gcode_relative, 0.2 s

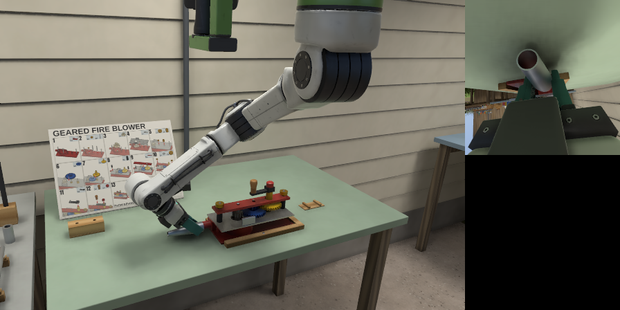R 731 106 25, 1 -71 -70, 100 1 0, 31. Base. Camera -184 451 609, 84 -43 -33, -44 -90 4

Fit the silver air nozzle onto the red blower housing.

G91 G1 X1.6 Y-0.4 Z2.4 A0.0 B0.0 C0.0 S20.0
